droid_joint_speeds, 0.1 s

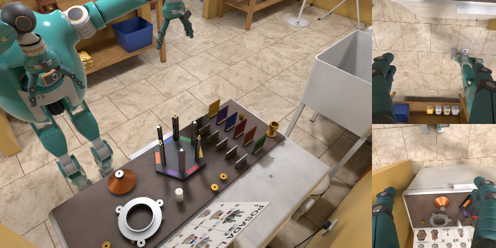R joints 109 34 -52 99 105 -111 3, 371 6 285, 0 0 -100, 0 100 0, 126, tips 0 -75 146, 12 74 147, -12 74 147. L joints 81 99 -40 92 -74 115 -69, 386 468 316, 0 0 -100, 0 -100 0, 126, tips 0 75 145, 12 -74 147, -12 -74 147. Torso joints 468. Base. Camera 1083 -49 777, -52 43 -74, 63 77 0

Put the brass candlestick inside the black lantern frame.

[0.00, 0.00, 0.00, 0.02, 0.01, 0.00, 0.02, 0.00, 0.000, 0.000, 0.000, 0.000, 0.000, 0.000, 0.000, 0.000, 0.000, 0.00, 0.02, 0.01, 0.02, 0.01, -0.01, 0.01, 0.00, 0.000, 0.000, 0.000, 0.000, 0.000, 0.000, 0.000, 0.000, 0.000, 0.000, 0.038, 0.053, 0.00]
